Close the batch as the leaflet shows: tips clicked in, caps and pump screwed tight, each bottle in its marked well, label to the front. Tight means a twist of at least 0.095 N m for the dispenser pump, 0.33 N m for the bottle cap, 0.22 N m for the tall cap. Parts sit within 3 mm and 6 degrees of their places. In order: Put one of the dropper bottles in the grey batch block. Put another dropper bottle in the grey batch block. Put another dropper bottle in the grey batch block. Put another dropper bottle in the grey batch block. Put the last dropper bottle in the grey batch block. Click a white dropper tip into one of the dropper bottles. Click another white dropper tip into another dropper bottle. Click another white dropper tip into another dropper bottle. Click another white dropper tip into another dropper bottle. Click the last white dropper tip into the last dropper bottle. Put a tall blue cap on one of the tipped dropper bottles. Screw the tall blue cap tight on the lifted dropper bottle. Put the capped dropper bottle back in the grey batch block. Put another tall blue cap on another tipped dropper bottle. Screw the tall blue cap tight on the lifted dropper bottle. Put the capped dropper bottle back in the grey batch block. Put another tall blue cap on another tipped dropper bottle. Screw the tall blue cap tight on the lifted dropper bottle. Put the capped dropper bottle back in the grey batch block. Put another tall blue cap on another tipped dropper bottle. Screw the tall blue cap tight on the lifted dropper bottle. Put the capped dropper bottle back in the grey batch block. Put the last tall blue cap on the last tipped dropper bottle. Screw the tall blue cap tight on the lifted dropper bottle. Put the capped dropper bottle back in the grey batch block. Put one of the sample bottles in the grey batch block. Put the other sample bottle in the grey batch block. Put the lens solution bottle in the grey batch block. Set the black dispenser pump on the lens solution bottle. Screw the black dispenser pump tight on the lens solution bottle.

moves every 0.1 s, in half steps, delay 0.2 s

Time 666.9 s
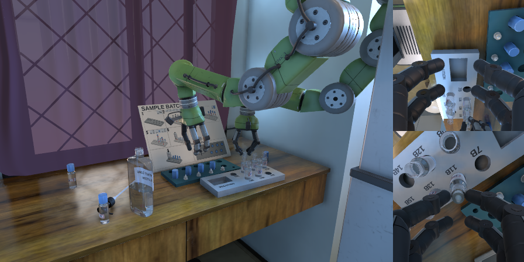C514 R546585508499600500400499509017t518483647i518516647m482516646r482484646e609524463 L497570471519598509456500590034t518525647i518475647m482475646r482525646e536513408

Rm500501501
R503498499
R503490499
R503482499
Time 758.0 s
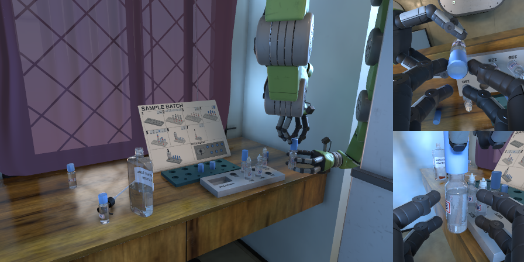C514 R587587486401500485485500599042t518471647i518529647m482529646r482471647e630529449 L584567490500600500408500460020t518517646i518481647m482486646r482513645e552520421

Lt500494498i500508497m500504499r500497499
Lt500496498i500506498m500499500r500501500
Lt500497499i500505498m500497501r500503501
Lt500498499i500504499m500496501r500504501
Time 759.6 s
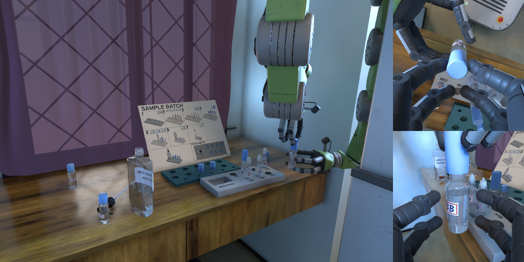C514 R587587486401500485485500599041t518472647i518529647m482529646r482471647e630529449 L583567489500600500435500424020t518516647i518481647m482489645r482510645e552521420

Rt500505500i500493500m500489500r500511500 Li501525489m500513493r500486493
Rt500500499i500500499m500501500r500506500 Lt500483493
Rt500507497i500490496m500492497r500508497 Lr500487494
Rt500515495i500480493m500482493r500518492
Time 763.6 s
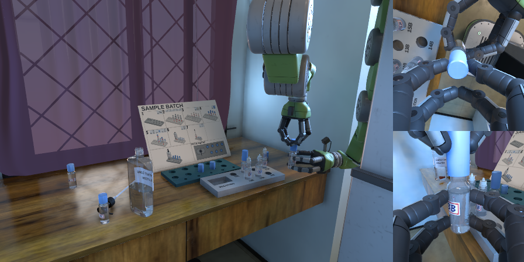C514 R587587486401500485485500599020t518483647i518519647m482519646r482483647e630529449 L583567483500600500571500430017t518515646i518482646m482494643r482505643e549505413

hold
Lt500490496i501515495m500508497r500492497
Lt500498499i500503499m500501499r500499499
Lt500501500i500499500m500499500r500501500
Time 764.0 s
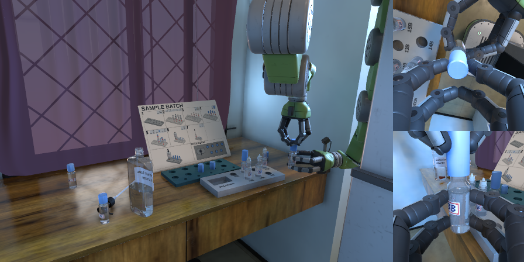C514 R587587486401500485485500599020t518483647i518519647m482519646r482483647e630529449 L583567483500600500571500430017t518515646i518482646m482494643r482505643e549505413

Lt500502500i500499500m500499500r500501500
Lt500502500i500499500m500498500r500502500
Lt500502500i500498500m500498500r500502500
Lt500507499i500493499m500489501r500512501
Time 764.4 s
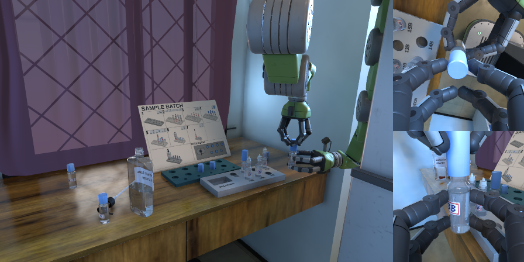C514 R587587486401500485485500599020t518483647i518519647m482519646r482483647e630529449 L583567483500600500571500430021t518517647i518480647m482492643r482507643e549505413

Lt500507500i500492500m500487503r500514503
Lt500505500i500495500m500487503r500514503
Li500499500m500491502
Li500502500r500505501
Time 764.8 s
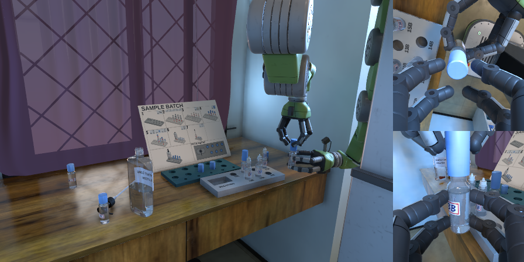C514 R587587486401500485485500599020t518483647i518519647m482519646r482483647e630529449 L583568483500600500571500430033t518523646i518475646m482484644r482516644e549505413

hold
L502498496500484500500
L506498494500440500500
L512500491500402500500m500499500
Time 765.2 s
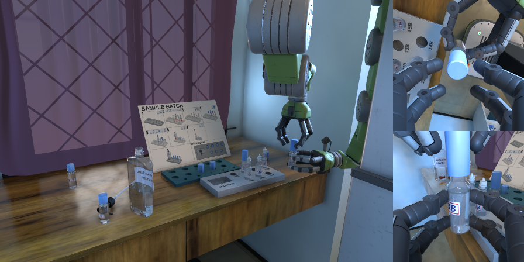C514 R587587486401500485485500599020t518483647i518519647m482519646r482483647e630529449 L583568483500600500571500430035t518525647i518474647m482476646r482524647e549505413

L515500492500386500500
L516500495500384500500
L514498499500384500500
L515500501500384500500
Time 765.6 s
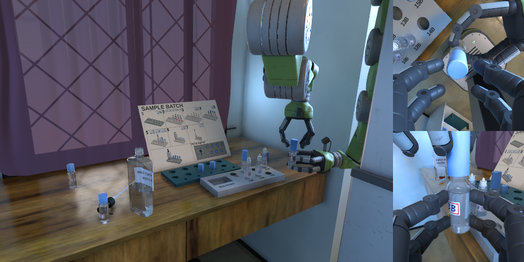C514 R587587486401500485485500599020t518483647i518519647m482519646r482483647e630529449 L586567482500600500598500481034t518525647i518475647m482475646r482524647e550508414

L513498505500384500500
L511500508500384500500
L509498512500384500500
L507500513500382500500
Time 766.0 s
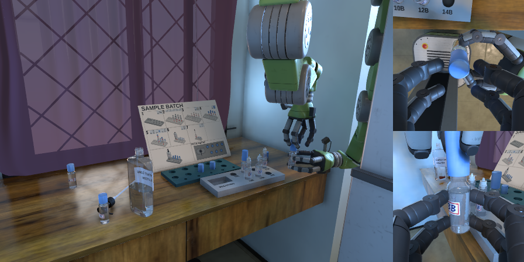C514 R587587486401500485485500599020t518483647i518519647m482519646r482483647e630529449 L589567482500600499580500561034t518525647i518475647m482475646r482524647e551511416

L504498514500384500500
L500500513500384500500
L497498514500384500500
L493500512500384500500
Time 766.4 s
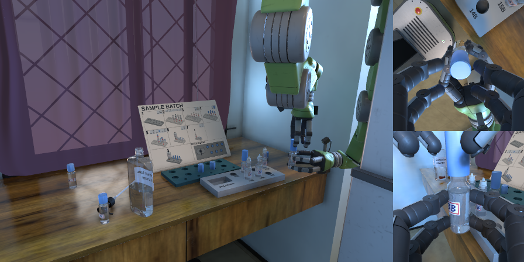C514 R587587486401500485485500599020t518483647i518519647m482519646r482483647e630529449 L590568485500600499508501600034t518525647i518475647m482475646r482524647e553514419

L490498510500384500500
L486500509500384500500
L485498508500384500500
L484498505500384500500
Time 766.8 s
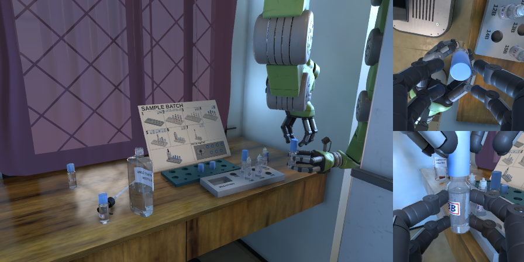C514 R587587486401500485485500599020t518483647i518519647m482519646r482483647e630529449 L589567488500600499431501572034t518525647i518475647m482475646r482524647e554516421

L485498499500384500500
L486500497500400500500
L490500497500444500500
L496500498500482500500
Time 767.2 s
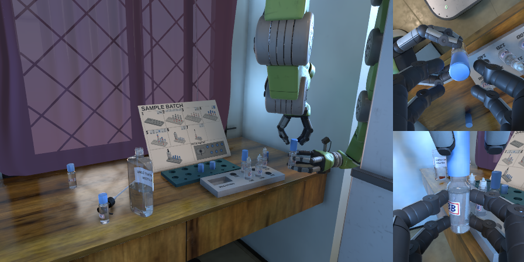C514 R587587486401500485485500599020t518483647i518519647m482519646r482483647e630529449 L586567490501600500400501497034t518525647i518475647m482475646r482524647e553518421

hold
hold
L498498499501500503500t500496500i500504500m500504500r500495500
L497496501t500490500i500510500m500509500r500490500
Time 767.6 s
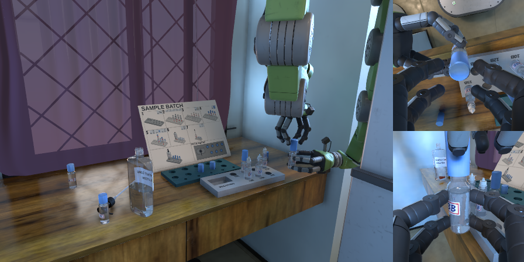C514 R587587486401500485485500599020t518483647i518519647m482519646r482483647e630529449 L585568490501600500404501472034t518525647i518475647m482475646r482524647e553519421

L497496501t500488500i500512500m500511500r500488500
L500498500500508500500t500499499i500503499m500502499r500497499
L507498499500546500500t500495497i500509496m500507497r500492496
L514500499500588500500t500489495i500517492m500514494r500486493
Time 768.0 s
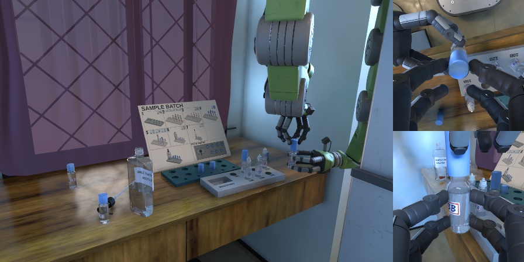C514 R587587486401500485485500599020t518483647i518519647m482519646r482483647e630529449 L585567490500600500404500472020t518518647i518481647m482482646r482517647e553519422

L516500495500612500500t500484494i500521491m500519492r500481491
L515498492500616500500r500486494e504482497
Re500500500 L515498490500616500500t500484494i500522491m500511496r500490496
L514498487501616498500
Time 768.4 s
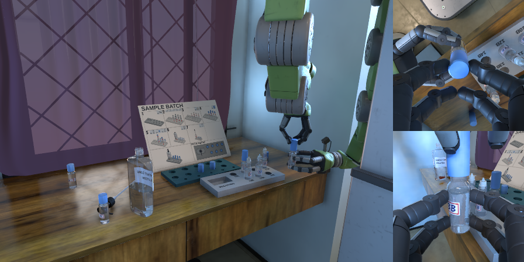C514 R587587486401500485485500599020t518483647i518519647m482519646r482483647e630529449 L587567490500600500403500524018t518517646i518483646m482493642r482505641e554518422

L509500482501616498500
L506498480500616500500m500510495r500490495
L504500480500618500500
Re500502500 L500500479500618500500e493484483
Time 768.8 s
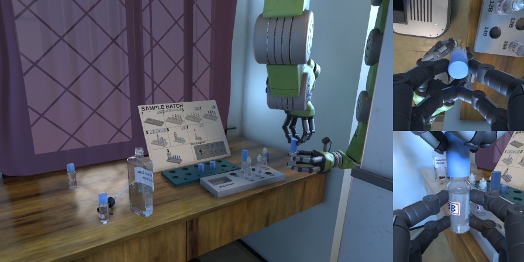C514 R588587486401500485485500599020t518483647i518519647m482519646r482483647e630529449 L590567488500600500453500588018t519516646i518483646m482494643r482505642e554515421

L495500479500616500500
L493500480500616500500
L489500483500616500500
L485500485500616500500
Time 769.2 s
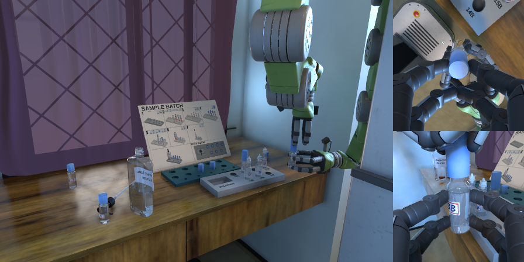C514 R587587486401500485485500599020t518483647i518519647m482519646r482483647e630529449 L590568485500600500535500594018t519516646i518483646m482494643r482505642e553513418

L483500489500616500500
L482500491500616500500
L482500495500616500500
L482500499500616500500
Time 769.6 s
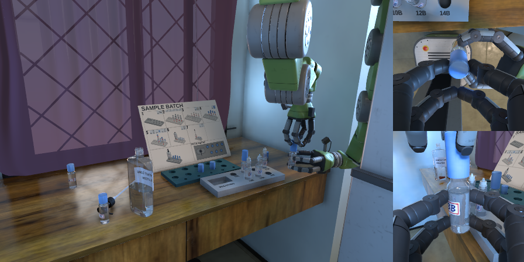C514 R587587486401500485485500599020t518483647i518519647m482519646r482483647e630529449 L588568482500600500593500537018t519516646i518483646m482494643r482505642e551510414

L482500504500616500500
L483500507500610500500t500488495i500517493m500508496r500492496
L489500503500570500500t500496499i500506498m500503499r500497499
L496498500500528500500t500501500i500499500m500499500r500501500
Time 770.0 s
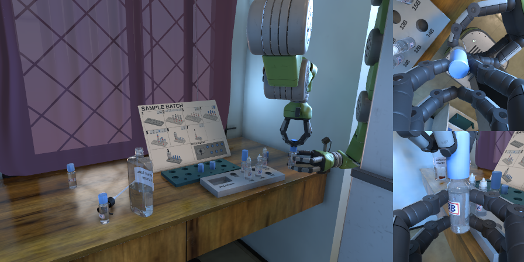C514 R587587486401500485485500599020t518483647i518519647m482519646r482483647e630529449 L584568482500600500590499456018t519516646i518483646m482494643r482505642e549507413

Lt500501500i500499500m500499500
Lt500502500i500499500m500498500r500502500
Lt500502500i500498500m500498500r500502500
Lt500506500i500495500m500492501r500508501
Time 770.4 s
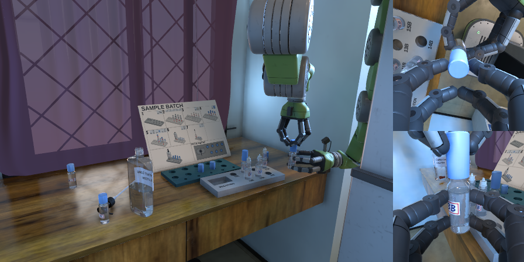C514 R587587486401500485485500599020t518483647i518519647m482519646r482483647e630529449 L583568483500600499571499430021t519518646i518481646m482492643r482506642e549506414

Lt500506500i500493500m500488502r500513503
Lt500504500i500496500m500487503r500514503
Lr500511503
Lm500494502
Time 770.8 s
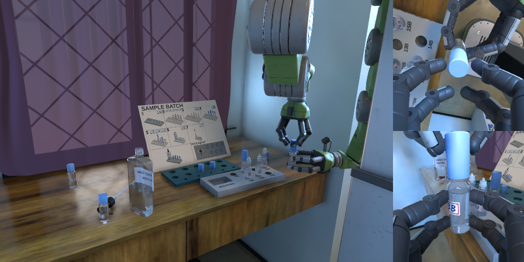C514 R587587486401500485485500599020t518483647i518519647m482519646r482483647e630529449 L583568483500600499571499430031t519523647i518477646m482486644r482513643e549506414

Lr500504501
L501500498502492501500
L506500494502454501500m500499500
L512500491500412500500
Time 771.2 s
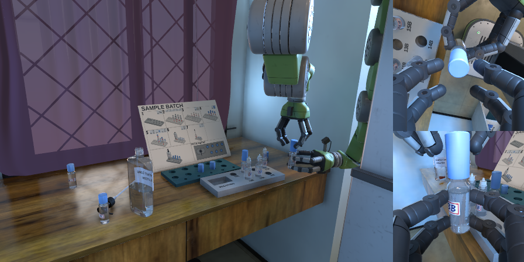C514 R587587486401500485485500599020t518483647i518519647m482519646r482483647e630529449 L583568483500600499571499430034t519525647i518475646m482476647r482523646e549506414

L516500491500388500500
L519498494500384500500
L519498499500384500500
L518500501500384500500
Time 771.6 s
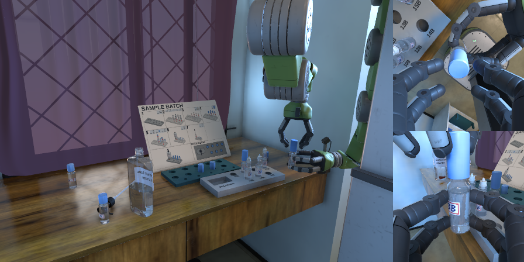C514 R587587486401500485485500599020t518483647i518519647m482519646r482483647e630529449 L585568482500600500597500475034t519525647i518475646m482475647r482525646e550508413

L516500504500384500500
L516498509501382498500
L511498513501384498500
L508500515500384500500
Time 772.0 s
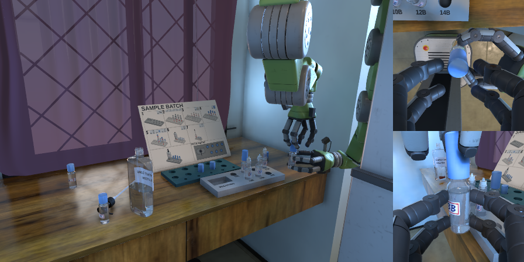C514 R587587486401500485485500599020t518483647i518519647m482519646r482483647e630529449 L589568482500600500583500556034t519525647i518475646m482475647r482525646e551512415

L505500516500384500500e509504516
L500498516500382500500
L496498516500382500500
L493498517500384500500
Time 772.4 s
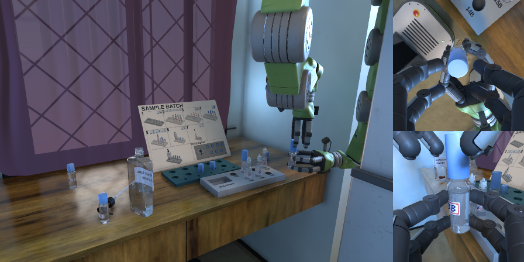C514 R587587486401500485485500599020t518483647i518519647m482519646r482483647e630529449 L591568486500600500514500599034t519525647i518475646m482475647r482525646e553514419

L490500515500384500500
L487500511500384500500
L483500507500384500500
L482498504500384500500
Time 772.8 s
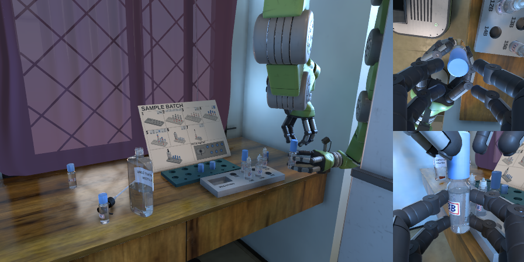C514 R587587486401500485485500599020t518483647i518519647m482519646r482483647e630529449 L590568490500600500435500576034t519525647i518475646m482475647r482525646e554515422

L479498500500384500500
L480498499502392501500
L488500496500430500500
hold
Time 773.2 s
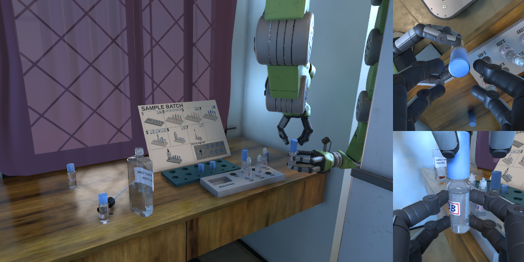C514 R587587486401500485485500599020t518483647i518519647m482519646r482483647e630529449 L586568491500600500400500502034t519525647i518475646m482475647r482525646e553518422

L499498497500496500500
hold
Rt500522490i500469485m500470486r500528485 Lt500497500i500502500m500503500r500498500
Rt500532482i500456473m500457474r500542473 Lt500492500i500508500m500508500r500492500
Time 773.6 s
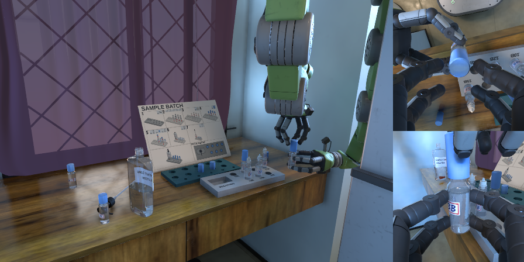C514 R587587486401500485485500599020t518483647i518519647m482519646r482483647e630529449 L585568491500600500404500471034t519525647i518475646m482475647r482525646e553519422

Rt500536478i500451466m500452467r500546467 L498500495t500488500i500511500m500512500r500488500
Rt500536478r500546467 Lt500493500i500511500
Rm500452467 L500498496500508500500t500492497i500511496m500512496r500489496
Ri500451466r500546467 L508498498500548500500t500480489i500529484m500526485r500474485
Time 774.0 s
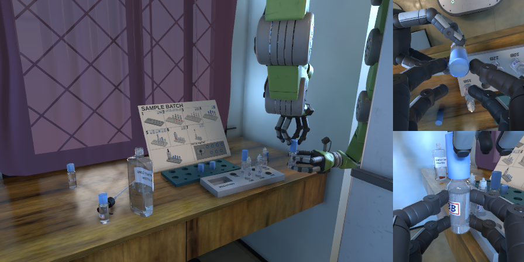C514 R587587486401500485485500599019t518484646i518519647m482519646r482484646e630529449 L585568491500600500404500471022t519518647i518480647m482481647r482519647e553519422

L514500499500590500500t500469481i500543471m500537473r500463474
L518500496500612500500t500469481i500543471
L518498492500616500500t500468480i500543470m500530477r500470478
L516498488500616500500i500544470m500531478r500470478
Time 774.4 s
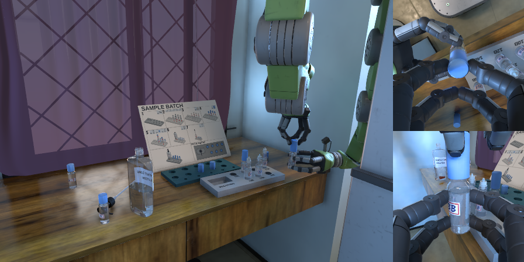C514 R587587486401500485485500599018t518484646i518519646m482519646r482484646e630529449 L586568491500600500400500504017t519516646i518483646m482495641r482505641e553518422

L512498486501616498500
L509498482500616500500
L506498480500616500500
Re500502500 L502498479500616500500e494482486
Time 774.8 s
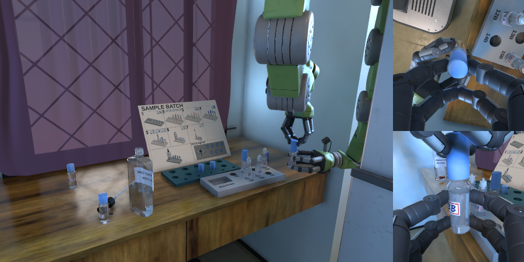C514 R587587486401500485485500599018t518484646i518518646m482519646r482484646e630529449 L590568489500600500436500577016t519515645i518483646m482496641r482505641e554516421

L500498479500616500500
L495498479500616500500
L493498480500616500500
L489498483500616500500
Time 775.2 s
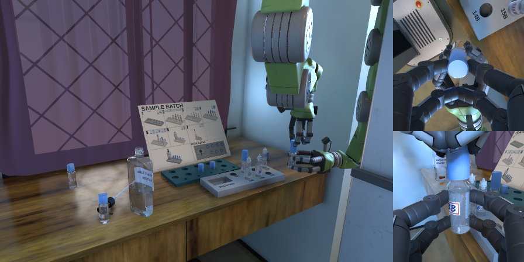C514 R587587486401500485485500599018t518484646i518518646m482519646r482484646e630530448 L591568485500600500514500599016t519515645i518483646m482496641r482505641e553513418

L485498485500616500500
L483498489500616500500
L481498492500616500500
L481498497500616500500
